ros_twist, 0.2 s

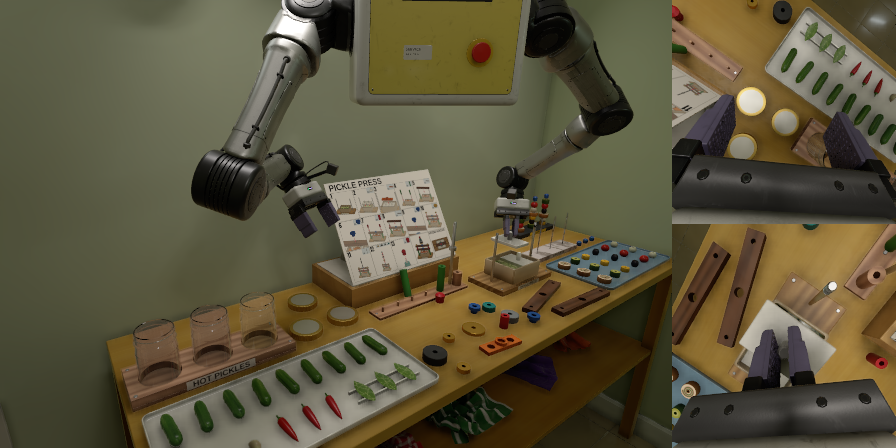R 330 -378 168, -49 14 -86, 27 96 0, 12. L 93 214 279, -35 -50 -79, -83 55 2, 94. Base. Camera -874 232 594, 95 -5 -31, -5 -100 0

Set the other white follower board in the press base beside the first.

right_twist: {linear: {x: -0.001, y: 0.000, z: -0.152}, angular: {x: 0.01, y: -0.01, z: 0.10}}
right_gripper: {position: 0.000}
left_twist: {linear: {x: 0.000, y: 0.000, z: 0.000}, angular: {x: 0.00, y: 0.00, z: 0.00}}
left_gripper: {position: 0.094}
cmd_vel: {linear: {x: 0.000, y: 0.000}, angular: {z: 0.00}}
